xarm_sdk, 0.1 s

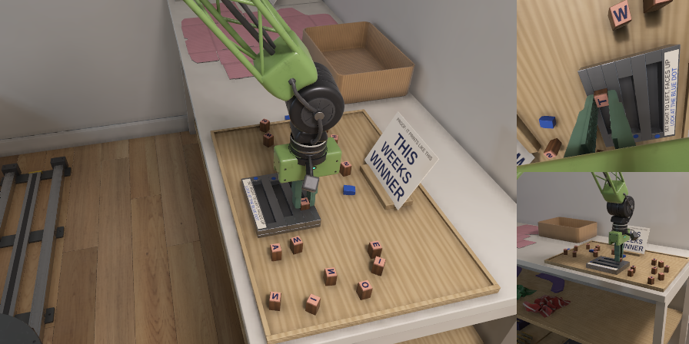R 915 -52 29, 0 0 -100, -100 -6 0, 17. Camera 725 -653 651, 13 75 -65, 98 -17 -1
arm.set_servo_cartesian([915.4, -52.1, 29.4, -180.0, 0.0, -86.5])
arm.set_gripper_position(139)

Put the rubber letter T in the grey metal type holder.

arm.set_servo_cartesian([915.4, -52.2, 29.4, -180.0, 0.0, -86.5])
arm.set_gripper_position(262)
